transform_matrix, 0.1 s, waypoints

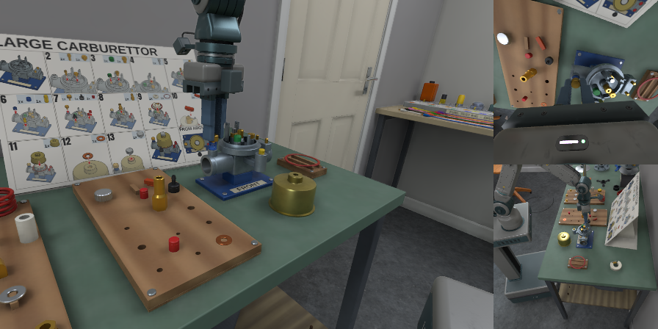R 548 -178 102, 0 0 -100, -3 -100 0, 17. Camera 236 237 243, 46 -81 -36, -85 -52 7
matrix: 1.000 -0.029 0.000 0.548 -0.029 -1.000 0.002 -0.178 0.000 -0.002 -1.000 0.102; gripper: 0.017

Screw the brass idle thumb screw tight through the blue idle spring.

matrix: 0.728 -0.685 0.002 0.549 -0.685 -0.728 0.002 -0.178 0.000 -0.003 -1.000 0.103; gripper: 0.013
